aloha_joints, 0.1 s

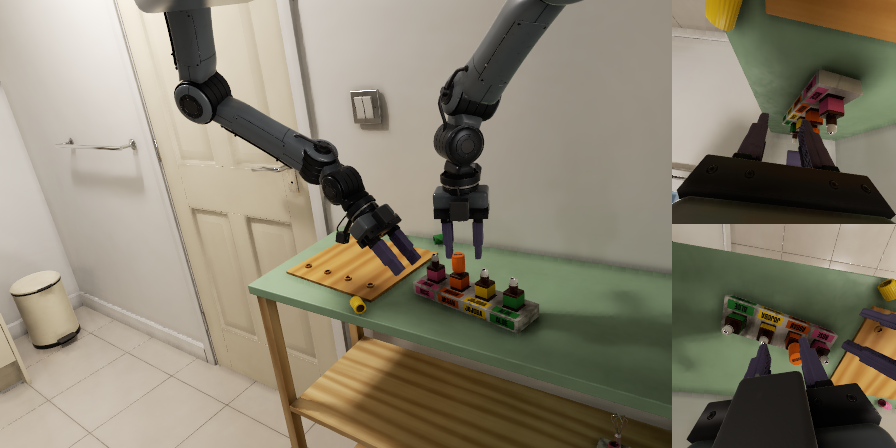R joints 63 8 -122 78 -50 -19 -60, 352 -45 126, 0 0 -100, -65 76 0, 42. L joints -2 31 -51 84 -26 -9 4, 279 45 97, 19 -68 -71, 96 27 0, 43. Torso joints 757. Base. Camera -231 -683 538, 42 83 -36, 86 -50 -14
[-0.032, 0.545, -0.882, 1.472, -0.454, -0.158, 0.071, 0.46, 1.100, 0.144, -2.130, 1.365, -0.868, -0.334, -1.051, 0.45, 0.757, 0.000, 0.000, 0.000]

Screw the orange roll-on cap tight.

[0.009, 0.595, -0.933, 1.463, -0.560, -0.134, 0.015, 0.46, 1.065, 0.057, -2.123, 1.224, -0.867, -0.293, -1.080, 0.45, 0.757, 0.000, 0.000, 0.000]
